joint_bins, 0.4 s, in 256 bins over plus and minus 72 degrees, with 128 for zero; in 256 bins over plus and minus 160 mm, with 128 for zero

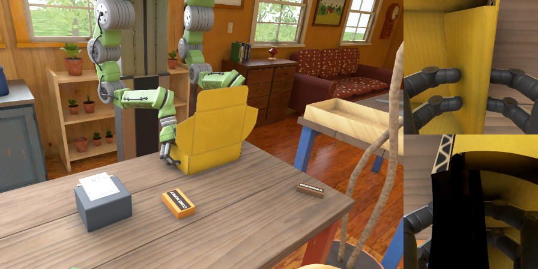R joints -16 -31 31 103 146 87 81, 457 -127 12, 52 0 -85, 1 100 0, 4, tips 20 -12 130, 18 8 130, -18 9 129, -18 -12 130. L joints -13 -30 74 59 47 -125 -34, 442 104 43, 3 -6 -100, 2 100 -6, 25, tips 18 23 127, 18 -18 126, -18 -17 125, -18 22 126. Torso joints 694. Base. Camera 1185 -613 538, -71 57 -41, 60 80 7

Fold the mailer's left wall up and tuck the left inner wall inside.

128 128 128 128 128 128 128 0 128 128 128 128 128 128 128 128 128 128 128 128 126 129 121 129 118 135 125 13 128 122 127 128 132 129 128 132 129 128 122 127 128 128 128 128
